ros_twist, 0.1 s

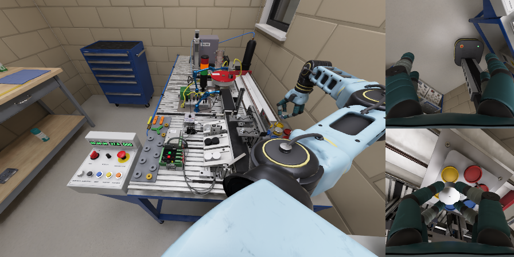R 124 -759 149, 1 2 -100, -94 34 0, 15, tips 19 -16 130, 19 15 130, -19 14 130, -19 -15 130. L 379 299 304, 0 0 -100, 0 -100 0, 112, tips 19 66 131, 19 -66 131, -19 -66 131, -19 66 131. Base. Head -46 46. Camera 108 -60 571, 49 -50 -72, -72 -70 0

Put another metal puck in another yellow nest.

right_twist: {linear: {x: -0.004, y: -0.007, z: -0.104}, angular: {x: 0.00, y: 0.00, z: 0.03}}
right_gripper: {position: 0.000}
right_thumb: {thumb_x: 0.000, thumb_y: 0.000, thumb_z: 0.000}
right_index: {index_x: 0.000, index_y: 0.000, index_z: 0.000}
right_middle: {middle_x: 0.000, middle_y: 0.000, middle_z: 0.000}
right_ring: {ring_x: 0.000, ring_y: 0.000, ring_z: 0.000}
left_twist: {linear: {x: 0.000, y: 0.000, z: 0.000}, angular: {x: 0.00, y: 0.00, z: 0.00}}
left_gripper: {position: 0.112}
left_thumb: {thumb_x: 0.000, thumb_y: 0.000, thumb_z: 0.000}
left_index: {index_x: 0.000, index_y: 0.000, index_z: 0.000}
left_middle: {middle_x: 0.000, middle_y: 0.000, middle_z: 0.000}
left_ring: {ring_x: 0.000, ring_y: 0.000, ring_z: 0.000}
cmd_vel: {linear: {x: 0.000, y: 0.000}, angular: {z: 0.00}}
head: {pan: 0.00, tilt: 0.00}
